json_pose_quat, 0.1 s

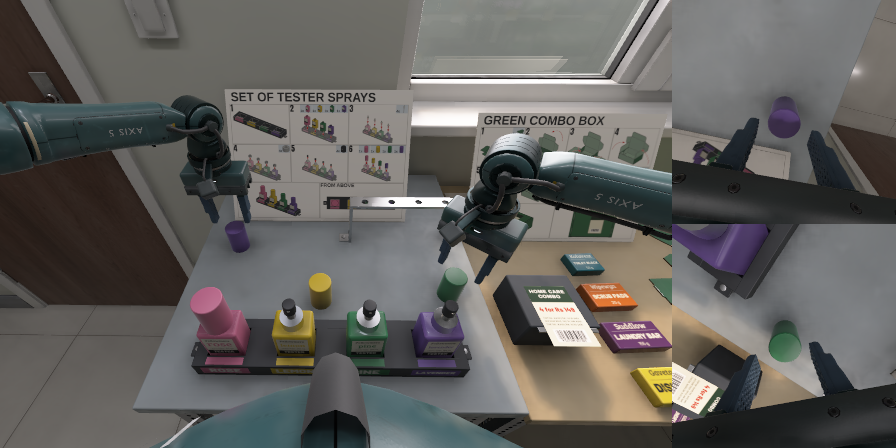R 428 -222 94, -1 0 -100, 65 76 -1, 57. L 557 218 94, 0 0 -100, 0 100 0, 57. Base. Head 0 45. Camera 111 0 509, 71 0 -70, 0 -100 0
{"right": {"position": [0.428, -0.222, 0.094], "rotation": [0.003, -0.345, -0.939, 0.003], "gripper": 0.057}, "left": {"position": [0.557, 0.218, 0.094], "rotation": [0.001, 0.000, -1.000, 0.002], "gripper": 0.057}, "base": [0.000, 0.000, 0.000], "head": [-0.001, 0.777]}

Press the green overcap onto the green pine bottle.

{"right": {"position": [0.429, -0.222, 0.081], "rotation": [0.003, -0.341, -0.940, 0.003]}, "left": {"position": [0.558, 0.218, 0.081]}}
